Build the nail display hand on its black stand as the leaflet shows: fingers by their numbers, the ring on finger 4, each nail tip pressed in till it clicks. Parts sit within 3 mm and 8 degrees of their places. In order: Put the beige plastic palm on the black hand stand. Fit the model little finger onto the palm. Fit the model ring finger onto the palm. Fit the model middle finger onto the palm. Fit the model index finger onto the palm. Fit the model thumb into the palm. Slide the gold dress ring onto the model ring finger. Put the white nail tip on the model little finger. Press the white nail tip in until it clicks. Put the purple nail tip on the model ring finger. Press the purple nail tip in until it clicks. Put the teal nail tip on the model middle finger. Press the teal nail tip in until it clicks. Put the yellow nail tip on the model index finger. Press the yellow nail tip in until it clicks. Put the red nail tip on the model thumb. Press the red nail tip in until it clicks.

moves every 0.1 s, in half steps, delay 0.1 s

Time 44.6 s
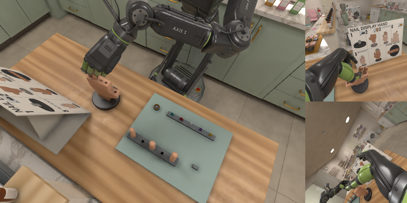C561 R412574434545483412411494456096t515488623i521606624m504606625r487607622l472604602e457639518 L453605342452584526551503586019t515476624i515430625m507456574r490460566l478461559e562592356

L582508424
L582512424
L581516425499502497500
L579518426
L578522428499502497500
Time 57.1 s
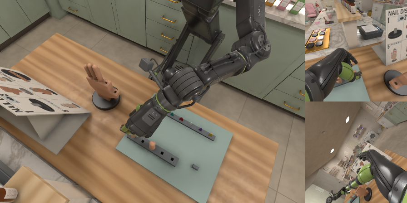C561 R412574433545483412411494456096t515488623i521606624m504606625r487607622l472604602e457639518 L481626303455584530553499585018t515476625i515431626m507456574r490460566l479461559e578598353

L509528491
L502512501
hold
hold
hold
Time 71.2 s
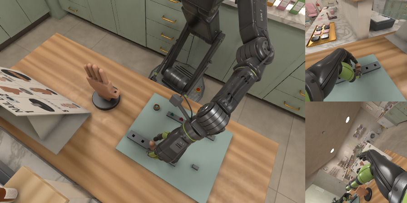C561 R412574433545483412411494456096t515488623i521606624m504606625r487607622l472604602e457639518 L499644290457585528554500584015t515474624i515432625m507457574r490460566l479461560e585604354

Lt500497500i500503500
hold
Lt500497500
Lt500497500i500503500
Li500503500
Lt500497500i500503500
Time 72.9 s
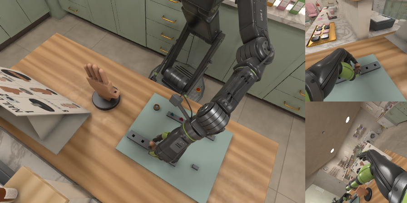C561 R412574433545483412411494456096t515488623i521606624m504606625r487607622l472604602e457639518 L499644291457586528554499584007t515469624i516438625m507456568r490460560l479460554e585604354

L501476503m500500497l500499498
L498462508
L492454516i502513496m500499498r499499498l500499499e511480496
L478450534500498500500
L465452552500496500500
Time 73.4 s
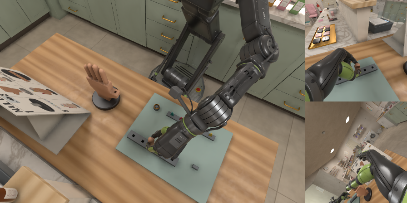C561 R412574433545483412411494456096t515488623i521606624m504606625r487607622l472604602e457639518 L498636293456586528554500584007t515468624i516438625m507456564r490459557l478459552e587602353

L454454565t502487496r500498499l500500499
L451452572500496500500
L448456577500496500500
L447458579500496500500
L445462580500496500500
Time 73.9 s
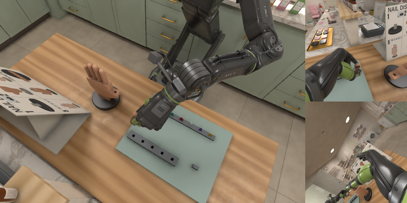C561 R412574433545483412411494456096t515488623i521606624m504606625r487607622l472604602e457639518 L485624311456586526551500586007t515468624i516438625m507455563r490457556l478459551e588599352

L447466579499496502500e470490499
L447474581e462490500
L447480579500498500500e454494503
L451494572502496501500e455502506
L459506558
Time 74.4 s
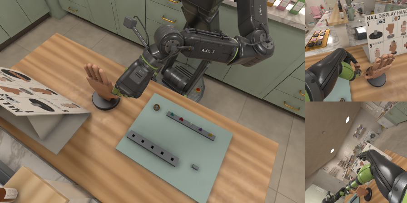C561 R412574433545483412411494456096t515488623i521606624m504606625r487607622l472604602e457639518 L470617332454586525548500588007t516468624i516438625m507455563r490457556l478459551e580597352

L478512534
L494516513
L502512501500500500500
hold
hold
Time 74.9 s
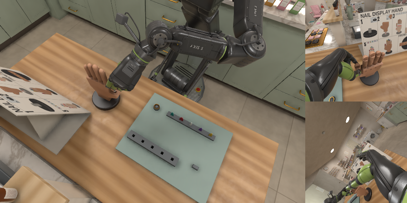C561 R412574433545483412411494456096t515488623i521606624m504606625r487607622l472604602e457639518 L466621338454585525547500588007t516468624i516438625m507455563r490457556l478459551e575599353

hold
hold
hold
L504498500
L505498498
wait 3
L501498503500498500500
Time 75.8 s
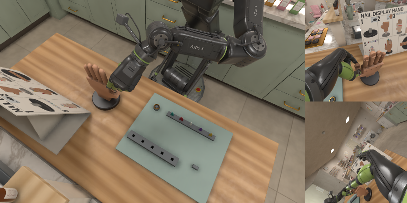C561 R412574433545483412411494456096t515488623i521606624m504606625r487607622l472604602e457639518 L466621338454585525547500588007t516468624i516438625m507455563r490457556l478459551e575599353

L501502503499496497500
L500504504
L501500503501498498500
L502502501
L503504499
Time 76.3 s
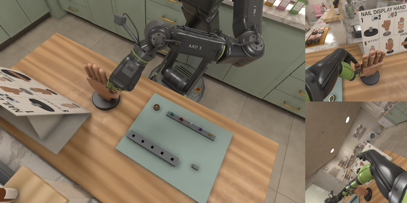C561 R412574433545483412411494456096t515488623i521606624m504606625r487607622l472604602e457639518 L466622338455586524545499589007t516468624i516438625m507455563r490457556l478459551e574599354

L503510499
L504510502
L504508502
L502508501
L503510499
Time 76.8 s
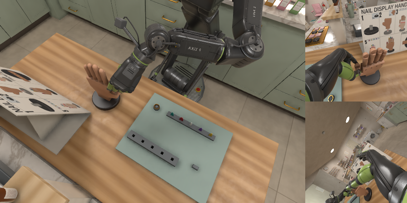C561 R412574433545483412411494456096t515488623i521606624m504606625r487607622l472604602e457639518 L466625338455586524545499589007t516468624i516438625m507455563r490457556l478459551e575600354

L502510501
L504508500
L502504501
hold
L502502501
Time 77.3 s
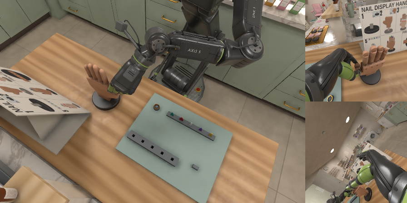C561 R412574434545483412411494456096t515488623i521606624m504606625r487607622l472604602e457639518 L466627338455586524545499589007t516468624i516438625m507455563r490457556l478459551e575602354

hold
Lt502490497i501509497
Lt501497499i500503499
Lt500501500i500499500
Lt500503500i500497500
Lt500505500i500495500
Lt499507500i499493500m500501505r500502504l500501504
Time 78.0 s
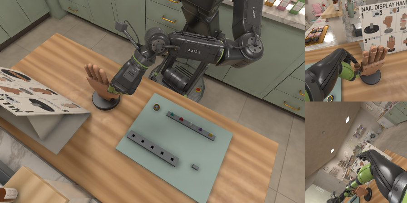C561 R412574433545483412411494456096t515488623i521606624m504606625r487607622l472604602e457639518 L466627338455586524545499589010t516470624i516436625m507455563r490457556l478459551e575602354

Lm500500506l500501503
Lm499500506r500502507l501502506
Lm499500506r500500504l501501503
Lm500500502r500500504
L502496501m500500502r500500502l500500502
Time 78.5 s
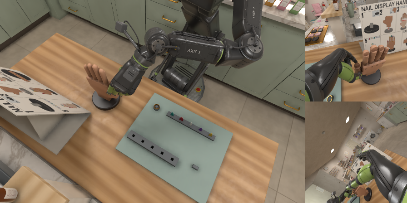C561 R412574433545483412411494456096t515488623i521606624m504606625r487607622l472604602e457639518 L466627338455586524545499589020t515477624i515429625m506456570r490459562l478461556e575602354

L502488501m500500502r500500502
L502476501r500500502
L504460502l501500502
L504450502m500500501r500501501
L502456501r500501501
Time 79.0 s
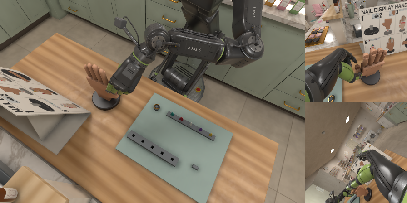C561 R412574433545483412411494456096t515488623i521606624m504606625r487607622l472604602e457639518 L466623338455586524545499589020t515477624i515429625m506456573r490459565l478461559e574600354

L502470501
L502484501
hold
hold
hold
Lt500504501i500495501m500500504r500500501
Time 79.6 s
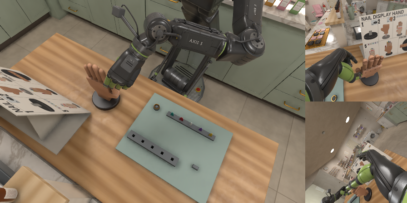C561 R412574433545483412411494456096t515488623i521606624m504606625r487607622l472604602e457639518 L466616338455586524545499589020t515477624i515429625m506456574r490460566l479461560e573597353

Lt500514502i500487502m499497521r500502511l500501504
Lt500526501i501474500m498475542r498488541l501500525
Lt500529498i503473498m496452544r497454554l497477545
Lt500522497i505481497m498443528r497436541l491444540
Li505490498m500460509r499446514l492441519
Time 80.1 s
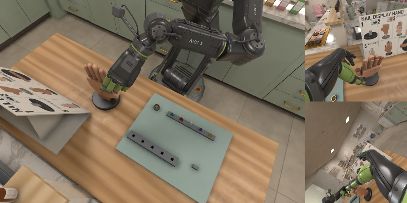C561 R412574433545483412411494456096t515488623i521606624m504606625r487607622l472604602e457639518 L466616338455586524545499589078t515505625i517400625m503424622r487435618l478452598e573597353

Lm501481501r501476500l496458497
Lm501493500r500490498l501484494
Ll501493496
L506498501t500487501i500513501m500509500r500507499l501518505
L512498499498502499500t500483502i500516502m500512500r500511500l500506504
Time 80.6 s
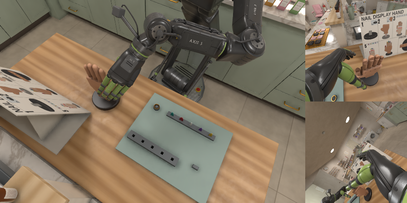C561 R412574433545483412411494456096t515488623i521606624m504606625r487607622l472604602e457639518 L466616338455586524545499589096t515512623i521394624m504394625r487394622l472398603e573597353

L523498498497506496500t500485501i500514501m500512500r500512500l500508504e522492495
L546502495496512494500t500488500i500511500m500512500r500512500l500509501
L566512491493518492500t500489500i500510500m500512500r500512500
L577530487490522489500t500490500i500510500m500512500r500512500l500504500
L581546487489526486500t500496500i500504500m500505500r500505500l500502500
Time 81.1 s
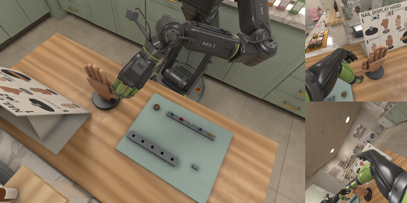C561 R412574434545483412411494456096t515488623i521606624m504606625r487607622l472604602e457639518 L477619336462589524554501584059t515489625i521417626m504415625r487415622l472418609e582596352

L580558489489528486500t500498500i500504500m500505500r500505500l500502500
L578566490489526486500t500501500m500501500
L573570490491520487500t500495499i500504499m500502499
L566572491493516490500t500500499i500501500m500501500
L554568492494514493500t500495500i500503500m500503500
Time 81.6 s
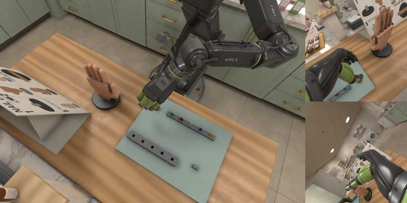C561 R412574433545483412411494456096t515488623i521606624m504606625r487607622l472604602e457639518 L497636333478595521571501570048t515484624i521423625m504420625r487421622l472419609e600599353

L542558495495510496500t500501500i500498500m500501500
L523542498497504496500e518500504
L509526500i500498500e502502501
L502508501e500500500
Le500500500
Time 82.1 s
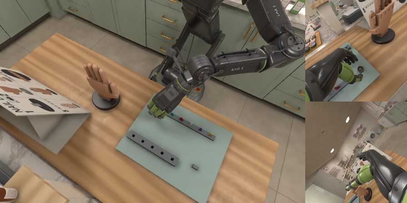C561 R412574433545483412411494456096t515488623i521606624m504606625r487607622l472604602e457639518 L505648332483596520575500566048t515484624i521422625m504422625r487421622l472419609e607601355

hold
L502498501
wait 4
L499496502
hold
hold
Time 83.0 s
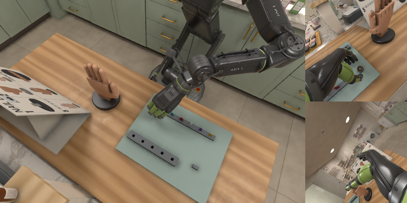C561 R412574433545483412411494456096t515488623i521606624m504606625r487607622l472604602e457639518 L505648332482596520575500566048t515485624i521422626m504422625r487421622l472419609e607601355

L501508503t500498500i500503500m500502500r500503500l500503500
L501518503502502501500t500495500i500505500m500510500r500505500l500505500
L501524503i500505500m500505500r500505500l500505500
L502522501t500496500i500506500m500505500r500505500l500505500
L502514501t500497500i500505500m500503500r500505500l500505500
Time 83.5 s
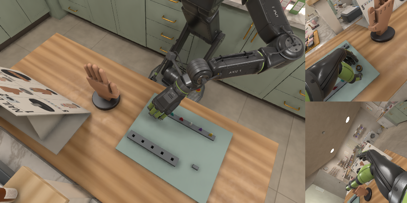C561 R412574433545483412411494456096t515488623i521606624m504606625r487607622l472604602e457639518 L505652332482596521576499566038t515480624i521427626m504428625r487426622l472424609e607603355

Lt500497500
Lt500497500
Lt499500500i500501500m500499500
Lt500496500i500504500m500501500r500507500l500506500
Lt500496499i500504499m500502500
L501498503t500495499i500504499
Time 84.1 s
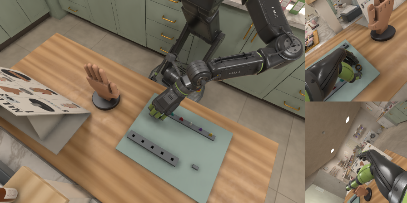C561 R412574433545483412411494456096t515488623i521606624m504606625r487607622l472604602e457639518 L504653332482596521576500566031t515477624i521432626m504431625r488431622l472430609e607603355

Lt500496500i500503500m500503500
Lt500498500i500502500
Lt500498500i500502500
Lm500502500r500504500l500505500
Li500502500
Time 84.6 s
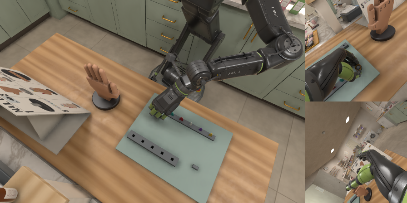C561 R412574433545483412411494456096t515488623i521606624m504606625r487607622l472604602e457639518 L504653332482596521576500566021t515472624i521437625m504435625r488437622l472435609e607603355

hold
Lt500498500i500503500m500501500
Lm500501500r500502500
Lt500497500l500501500
L502498501i500503499m500502500r500502500l500502500
L502496501t500496500r500502500
L502488501i500504499m500502500
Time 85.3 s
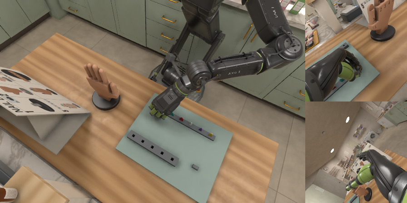C561 R412574433545483412411494456096t515488623i521606624m504606625r487607622l472604602e457639518 L504653332482596521576500566019t515471624i521438626m504437625r488442622l472440609e607603355

L499476502t501496499l501501500
L489460504t501496499i500504499m500502500r500501500l501502500
L479446508500498500500r500501500
L465432513t501497500l500501500
L454420514500498500500t501498500
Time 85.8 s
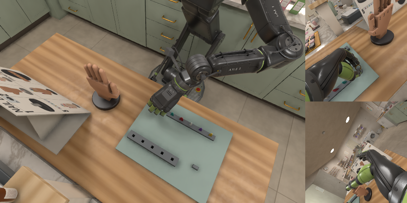C561 R412574433545483412411494456096t515488623i521606624m504606625r487607622l472604602e457639518 L502646333482596521575500566017t515471624i521438626m504439625r488444622l473443609e605601354

L444416516i499503500
L441416517500498500500
L439418518500496500500t501498500m500499500
L438420519
L435422520499496502500e426462498
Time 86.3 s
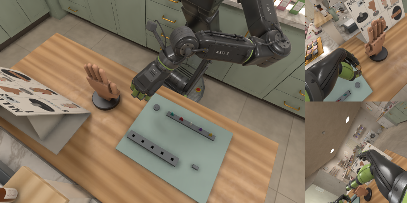C561 R412574433545483412411494456096t515488623i521606624m504606625r487607622l472604602e457639518 L487625336482596520574499568018t515472625i521438626m504440625r488445622l473443609e589596351

L432424519497496501500t500498499
L429428520498494499500
L425436522i500502499
L421444523499496502500
L418456524499496502500
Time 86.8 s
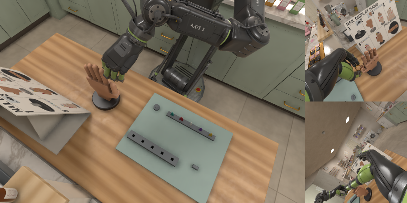C561 R412574433545483412411494456096t515488623i521606624m504606625r487607622l472604602e457639518 L468606341482596519571499570019t515472625i521439626m504439625r488445622l473443609e568585353

L426480521
L437500517499498502500
L463512509499498502500
L488516503
L503512499
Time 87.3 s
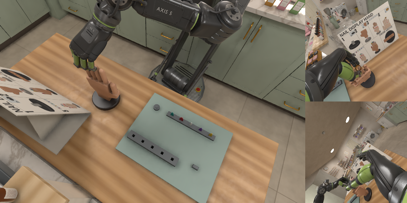C561 R412574434545483412411494456096t515488623i521606624m504606625r487607622l472604602e457639518 L450602346481596519570500572019t515472624i521439626m504439625r488445622l473443609e550581360

hold
hold
hold
hold
hold
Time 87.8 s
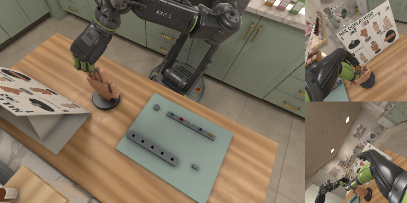C561 R412574434545483412411494456096t515488623i521606624m504606625r487607622l472604602e457639518 L449604346481596518569500572019t515472624i521439626m504439625r488445622l473443609e550582360

L506498501
L507498499
hold
hold
hold
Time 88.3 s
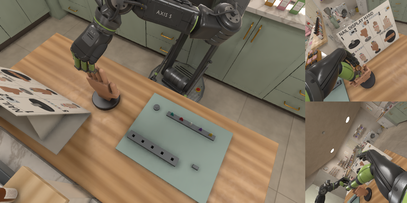C561 R412574433545483412411494456096t515488623i521606624m504606625r487607622l472604602e457639518 L450604346481596518569500572019t515472624i521439626m504439625r488445622l473443609e550582360

L502498501503498499500
L501500498506498496500
L501506498
L501512498504500497500
L503518499
L503522499
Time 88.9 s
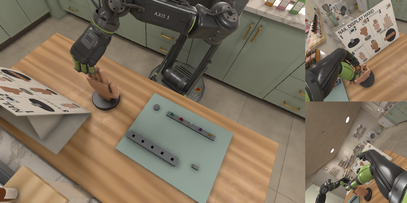C561 R412574434545483412411494456096t515488623i521606624m504606625r487607622l472604602e457639518 L449606345483596521569496573019t515472624i521439626m504439625r488445622l473443609e548582361

L504530500e504510497
L504538500
L503544499
L503546499
L503538499
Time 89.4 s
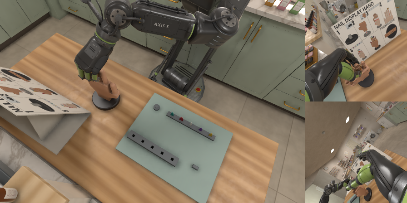C561 R412574434545483412411494456096t515488623i521606624m504606625r487607622l472604602e457639518 L449615345483596522569496572019t515472624i521439626m504439625r488445622l473443609e550586361

L504528500
L504518502
L504510502
L502504501
hold
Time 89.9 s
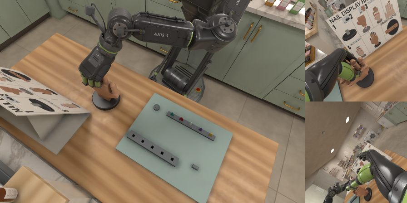C561 R412574434545483412411494456096t515488623i521606624m504606625r487607622l472604602e457639518 L449622345483596522569496572019t515472624i521439626m504439625r488445622l473443609e551590361

hold
L504500500t500499500i500501500
hold
Lt500501500i500499500m500499500r500499500l500499500
Lt500503500i500497500m500496500r500496500l500496500
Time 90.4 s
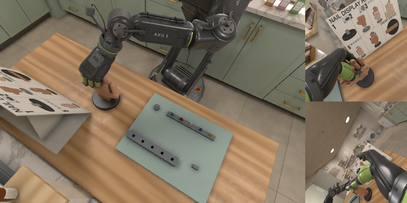C561 R412574434545483412411494456096t515488623i521606624m504606625r487607622l472604602e457639518 L449622345483596522569496572019t515473625i521438626m504439625r488445621l473443609e550590361

Lt500505500i500495500m500495500l500495500
Lt500503500r500496500
Lt500501500i500496500m500497500r500493500l500493500
Lt500498500m500498500r500491500l500492500
Ll500493500
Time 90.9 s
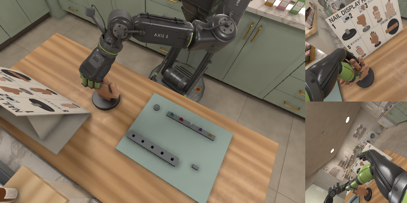C561 R412574433545483412411494456096t515488623i521606624m504606625r487607622l472604602e457639518 L449623345483596522569496572028t515477625i521433626m504434625r488440621l472437609e551590361

Ll500496500
L502496501r500498500
L502488501
L504478502
L504462500
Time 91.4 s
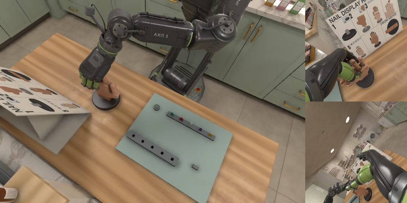C561 R412574433545483412411494456096t515488623i521606624m504606625r487607622l472604602e457639518 L449622345483596522569496572028t515475625i521432626m504432625r488432621l472430609e550590361

L504448500
L504432502
L504426502
L504428502
L504438502
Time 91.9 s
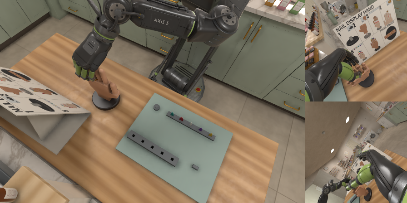C561 R412574434545483412411494456096t515488623i521606624m504606625r487607622l472604602e457639518 L449608345483596522569496573028t515475625i521432626m504432625r488431621l472430609e549583361

L504454502502500501500
L504472500e494478504
hold
hold
hold
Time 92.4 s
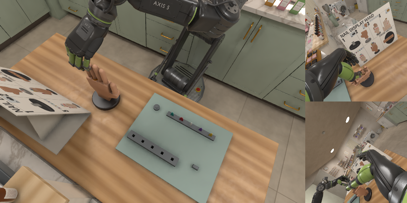C561 R412574434545483412411494456096t515488623i521606624m504606625r487607622l472604602e457639518 L449598345483596522569495572028t515475625i521432626m504432625r488431621l472430609e547577362

Lt500501500i500499500
Lt500508502i499489502m500509494r500505498l500501500
Lt500522501i497476501m501519478r501521485l503513495
Lt500529500i495468498m501521463r502527467l506528480
Lt501529497i496474496m501512461r502522454l506528462
Lm501505472r501508461l502518461
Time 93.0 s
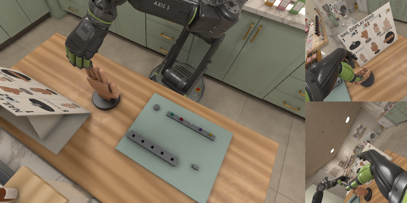C561 R412574434545483412411494456096t515488623i521606624m504606625r487607622l472604602e457639518 L449598345483596522569495573049t515494626i518409627m505451603r489452605l477445603e547577362

Lm501502490r501501482l501503475
Lt500503499m500501495l501500490
Lr500500498l500499495
L507496499t499489501i499511501m500500497r500499497l501500496
L517496497500498500500t499484501
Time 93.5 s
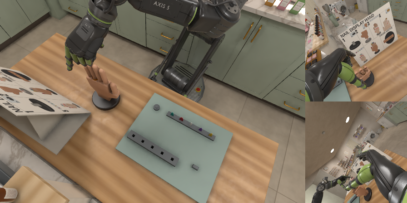C561 R412574434545483412411494456096t515488623i521606624m504606625r487607622l472604602e457639518 L449598345483596522569495573072t515512623i516394624m506456575r490461569l478462563e547577362

L534498489499496502500t500485501i500513501
L555498482499494502500t500488500i500513500
L574502473501492503500t500487500i500513500
L588506468501492503500t500487500i500512500
L595514467501492503500t500488500i500512500
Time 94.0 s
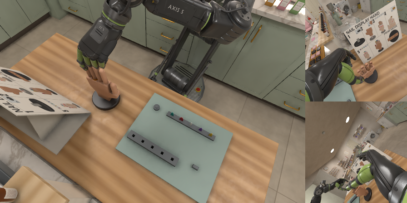C561 R412574434545483412411494456096t515488623i521606624m504606625r487607622l472604602e457639518 L460598341481596521565497576040t515491624i515416625m506456574r490460567l479461560e557579357

L597524468501490503500t500491500i500512500e592524474
L595534467502488501500t500501500i500502500e593524482
L590538467502488501500t500496499i500505499m500500498r500500497l500499498e589526489
L590542469501490503500t500497500i500502500m500500501r500500499l500499500e587526494
L590544469499490502500i500503500m500500501
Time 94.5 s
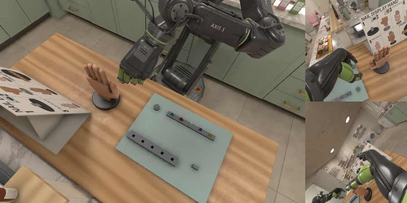C561 R412574433545483412411494456096t515488623i521606624m504606625r487607622l472604602e457639518 L484605332476595519558498582024t515481624i515427625m506456574r490460566l479461560e582586351

L588544468499490502500t500499500m500500501l500500501
L587548470501488503500t500495499i500506499m500500497r500500498l500500498
L584550471501488503500t500498500i500502500m500500499r500500501l500501500
L584552471501490503500t500495499i500504499m500500498r500500499l500500498
L582554470499492502500t500502501i500498501m500500502r500500502l500500501
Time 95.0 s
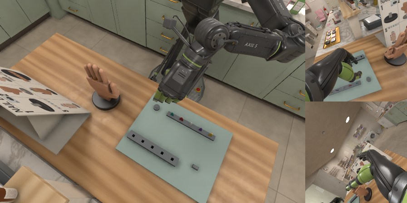C561 R412574433545483412411494456096t515488623i521606624m504606625r487607622l472604602e457639518 L507618324472595517549499587015t515474624i515433625m506457572r490460564l479461559e606592353

L582556472499492502500
L579560473
L574562475500494500500t500501500
L568560477500494500500
L558554481499494502500
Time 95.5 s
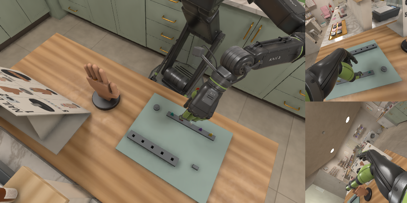C561 R413574433545483412411494456096t515488623i521606624m504606625r487607622l472604602e457639518 L528635316470594515543500590018t515476625i516430626m506457574r490460566l479461559e625592360

L542542486
L522530495
L506518501
hold
hold
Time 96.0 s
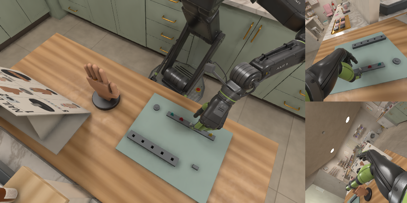C561 R413574433545483412411494456096t515488623i521606624m504606625r487607622l472604602e457639518 L537645313468594514541500591018t515476625i516430626m506457574r490460566l479461559e631592363

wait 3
L499496502
hold
hold
L499498502
hold
hold
L498506504t500494500i499506500
